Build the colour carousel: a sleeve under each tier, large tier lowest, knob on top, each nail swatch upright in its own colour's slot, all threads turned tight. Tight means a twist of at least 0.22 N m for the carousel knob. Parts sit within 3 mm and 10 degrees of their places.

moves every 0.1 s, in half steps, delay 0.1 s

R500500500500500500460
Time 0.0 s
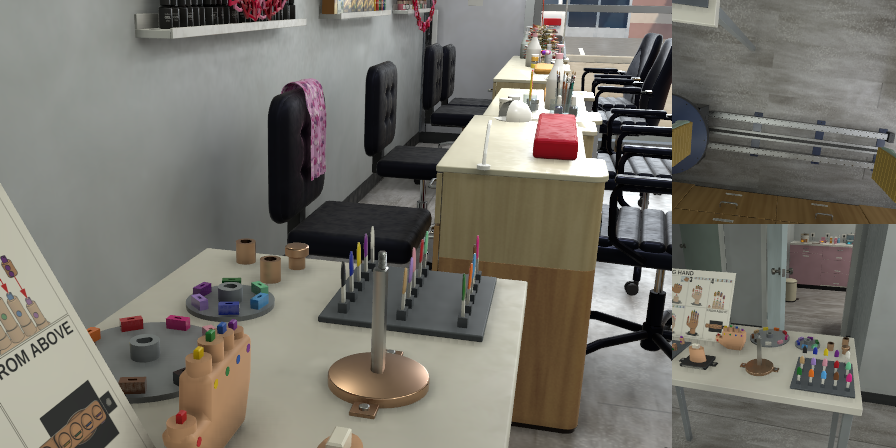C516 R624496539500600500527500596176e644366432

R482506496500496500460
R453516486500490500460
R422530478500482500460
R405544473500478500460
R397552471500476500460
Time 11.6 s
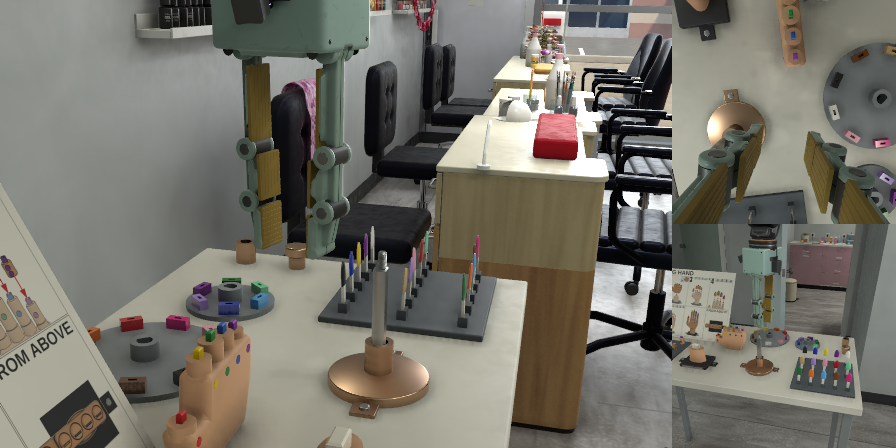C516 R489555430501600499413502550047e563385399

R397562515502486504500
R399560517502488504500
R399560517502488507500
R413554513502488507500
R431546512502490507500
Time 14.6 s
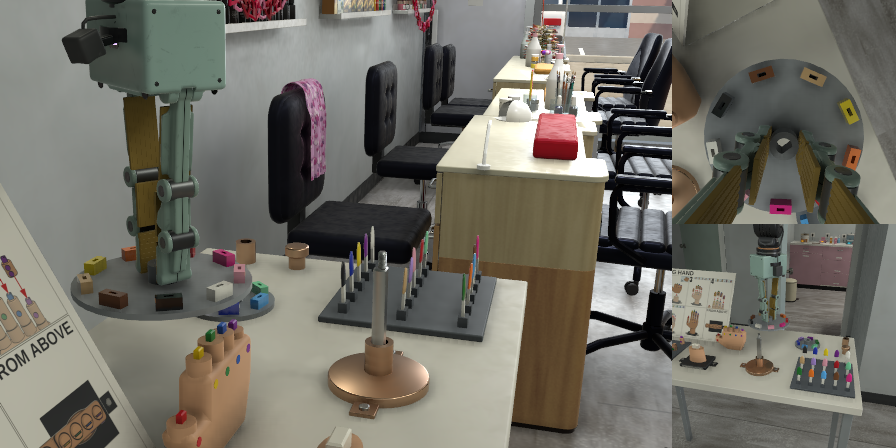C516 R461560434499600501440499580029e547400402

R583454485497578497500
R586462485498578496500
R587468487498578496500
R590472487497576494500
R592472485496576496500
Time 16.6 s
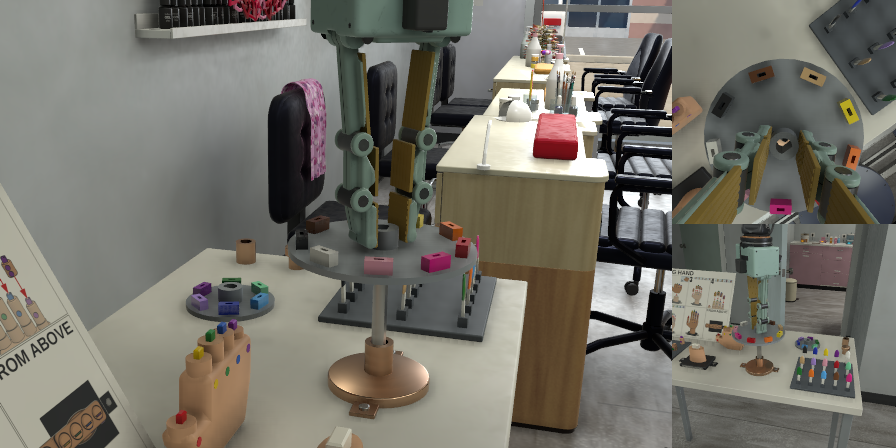C516 R512550426500600500587500549029e580373395

R501526501
R500530500
R500546500
R500564500
R500572500
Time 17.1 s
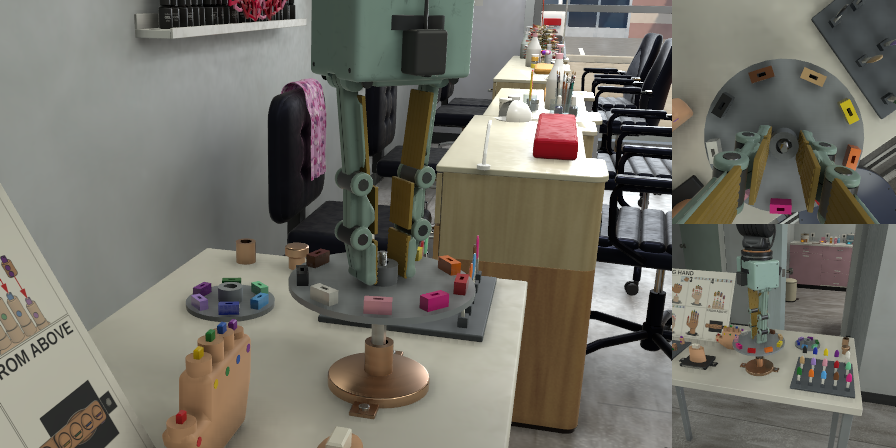C516 R513560426500600500587500549029e574377398

R499568499
R500546500
R500522500
R500504500
hold
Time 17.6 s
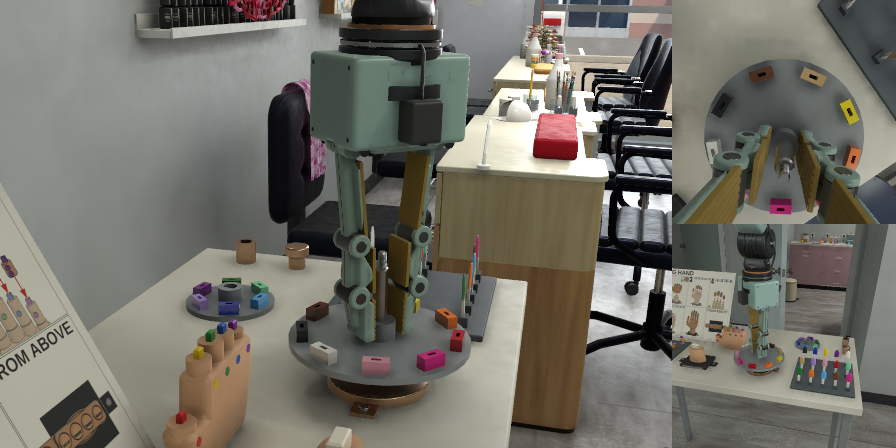C516 R513572426500600500587500549029e565385402

hold
R500502500500500500517
hold
hold
hold
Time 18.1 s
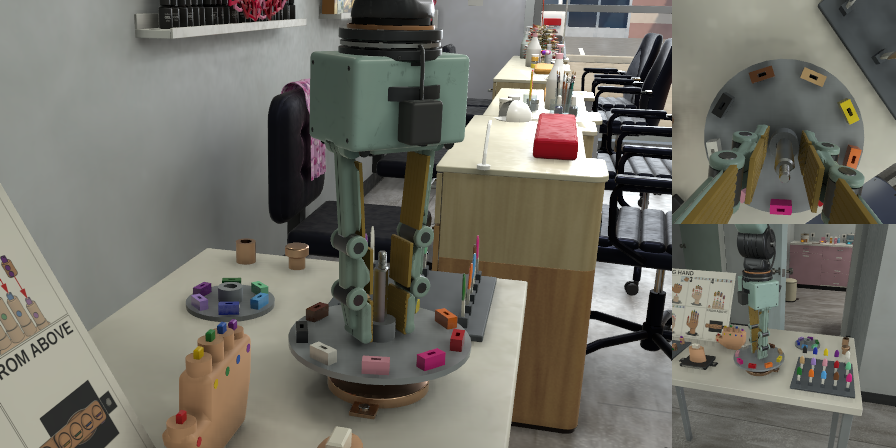C516 R513573426500600500587500549041e565385402

hold
hold
R500482500
R500452500
R491438519500500500497
R473454552
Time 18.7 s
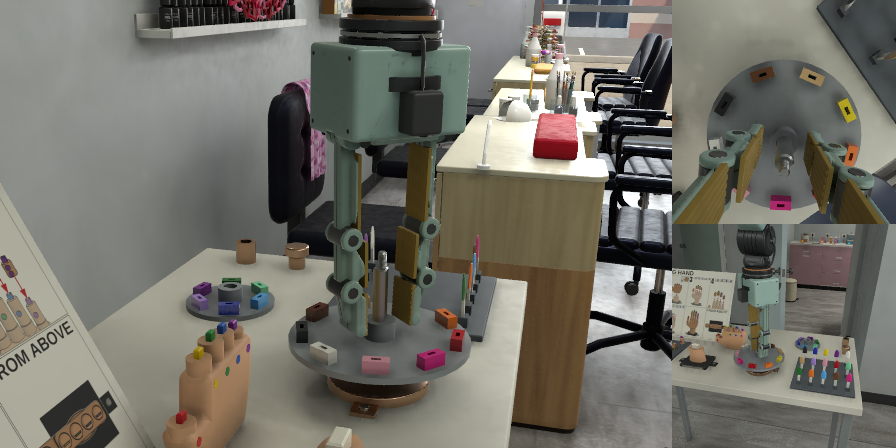C516 R513569426500600500587500549046e567382401

R460484583
R453504599
R452512603
R449514606
R452512606
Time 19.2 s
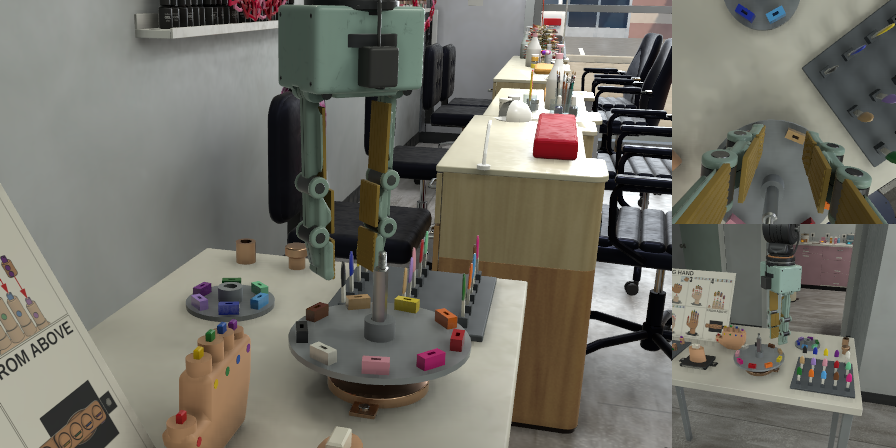C516 R503563445500600499587500549043e567386410

R450512607
R449514606
R449514606
R452514606
R452514606
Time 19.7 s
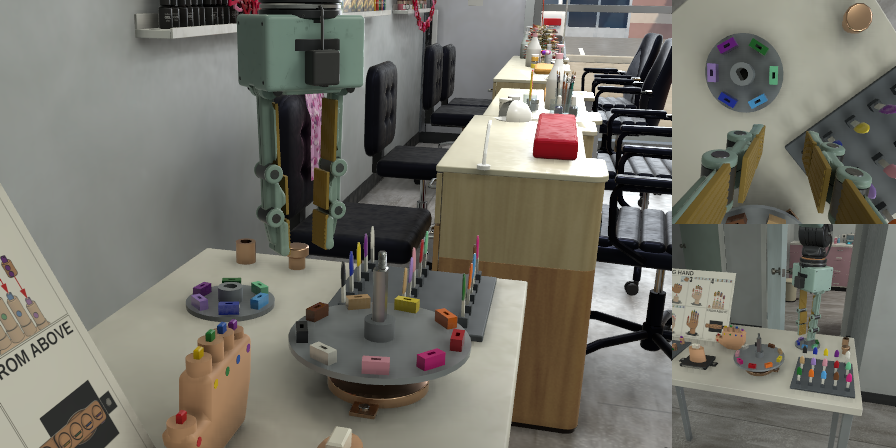C516 R490566472501600498587500549043e560399426

R452514606
R450514604
R449516606
R449516606
R454520594
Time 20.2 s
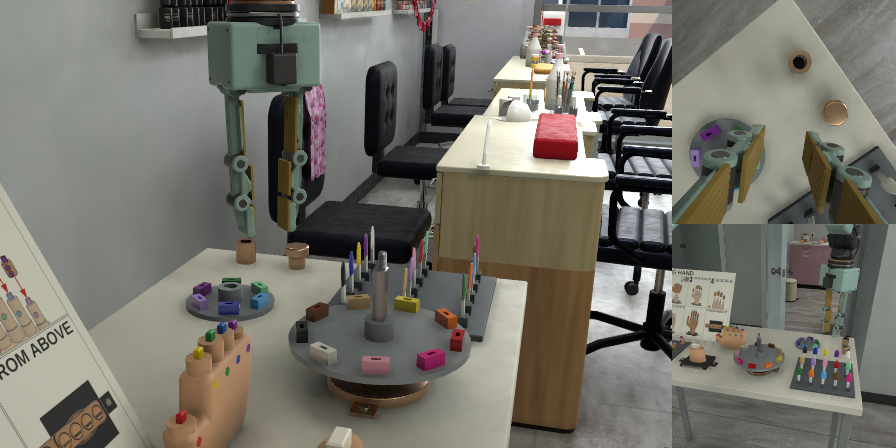C516 R478569499501600498587500549043e553417441

R464526579
R474528553
R486524526
R496514507
hold
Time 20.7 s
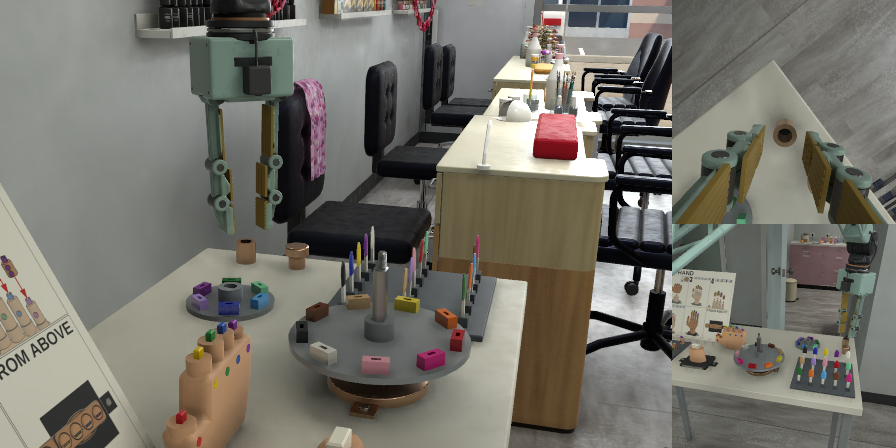C516 R470575516501600498587500549043e548433451

hold
R500500500
hold
R500516500
R501538501
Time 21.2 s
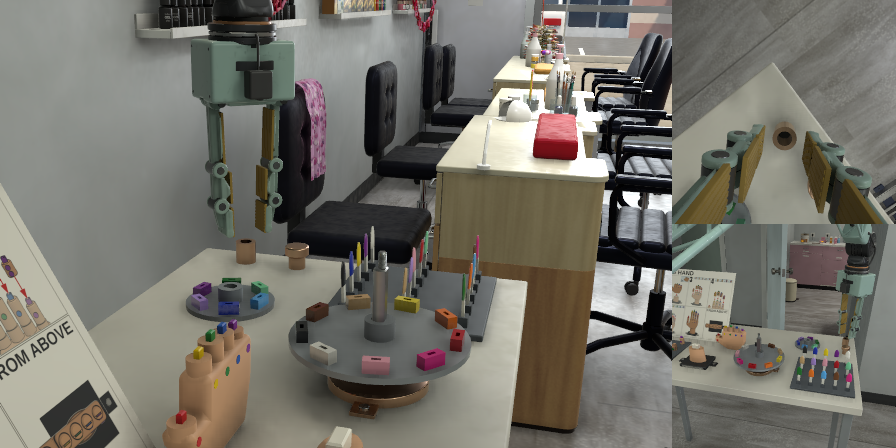C516 R470575516500600500587500549043e549432450

R501548501
R501532501
R500510500
hold
hold
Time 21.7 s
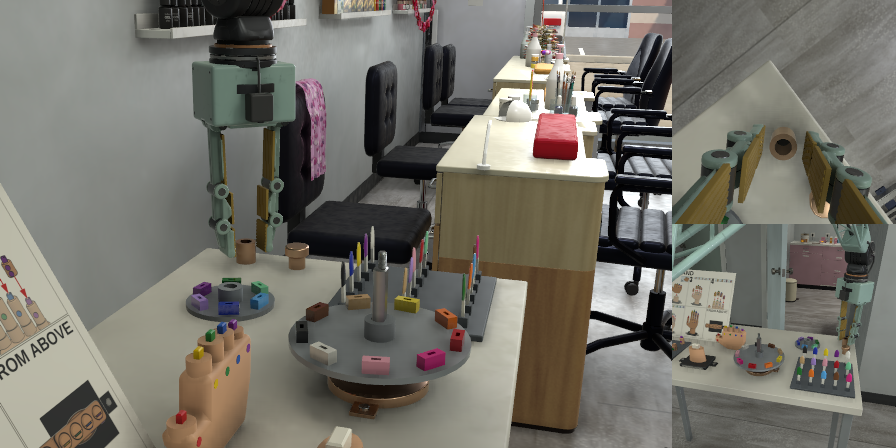C516 R470583516500600500587500549043e547436452

hold
R500500500500500500460
R500500500500500500460
R500500500500500500460
R500500500500500500467
hold
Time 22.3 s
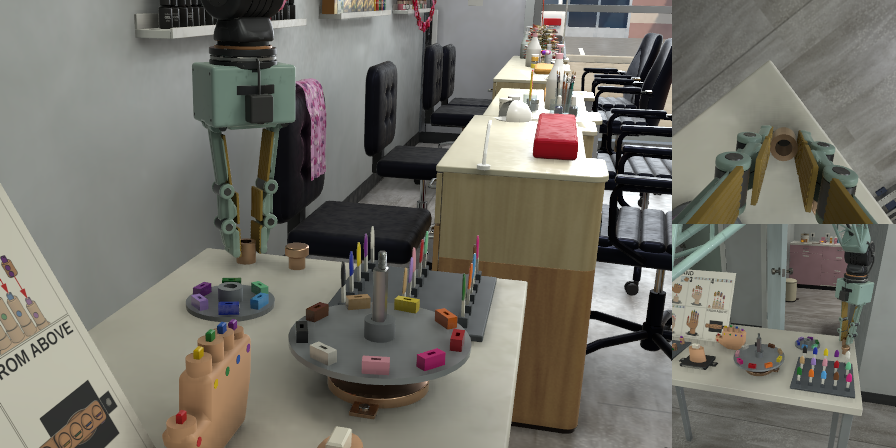C516 R470583516500600500587500549025e547436452

hold
R501484496
R504458490
R515440467
R531444436
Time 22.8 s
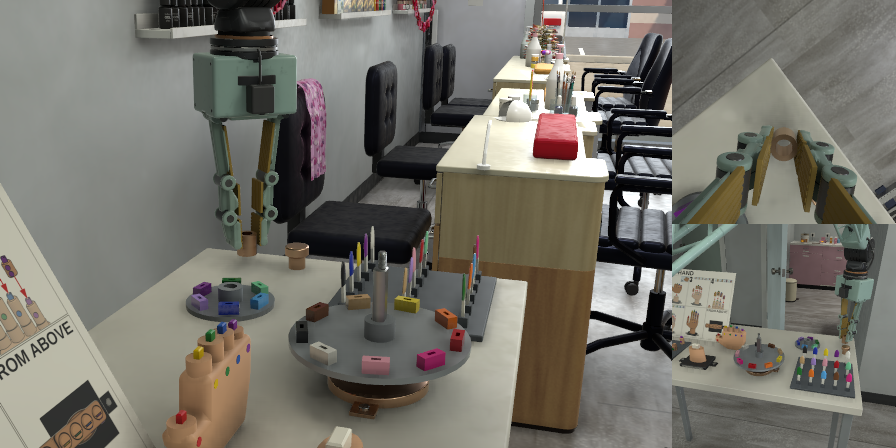C516 R470578515499600501587500549025e548433451

R545458410
R549460400
R547460398
R549462400
R547464401
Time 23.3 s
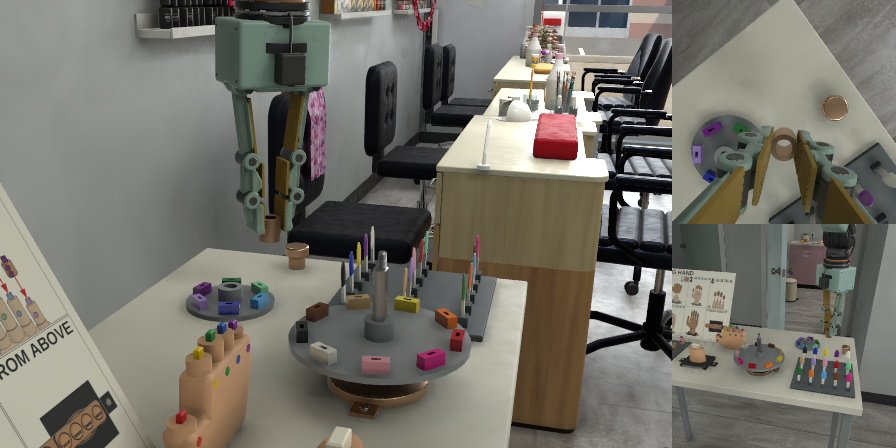C516 R481567491498600502587501549025e556410436

R547464401
R546462400
R547462401
R547462401
R546464403
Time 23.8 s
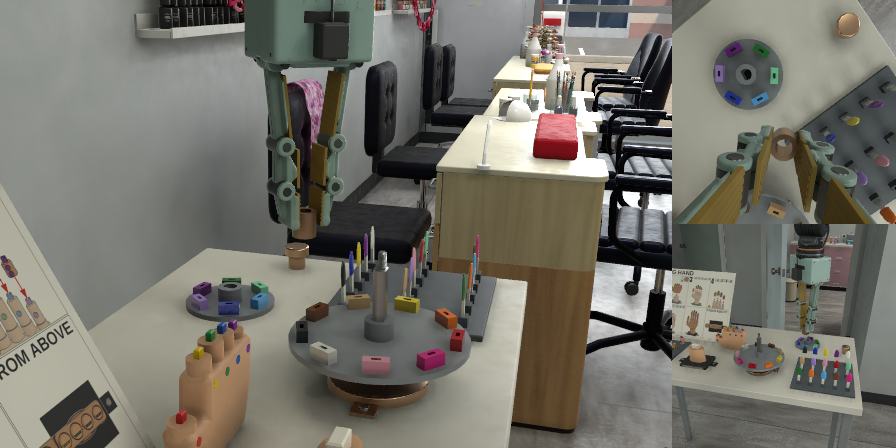C516 R494557466498600502587501549025e565392420

R547464401
R547464401
R547464401
R547464401
R543472408
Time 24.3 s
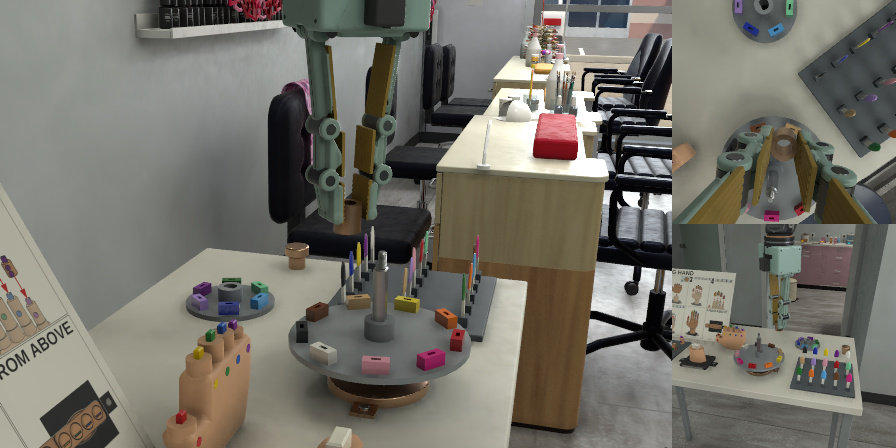C516 R506548440498600502587501549025e576377403

R535484423
R523500447
R512510473
R503510491
hold
